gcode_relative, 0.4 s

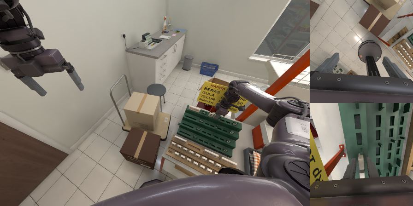R 461 -585 177, 0 0 -100, -76 65 0, 26. L 475 227 596, 0 0 -100, 0 -100 0, 110. Base. Head -14 48. Camera 133 -21 829, 65 -16 -74, -24 -97 0

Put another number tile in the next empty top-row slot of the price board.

T1 G91 G1 X0.9 Y-0.1 Z8.4 A0.0 B0.0 C0.0 S25.8
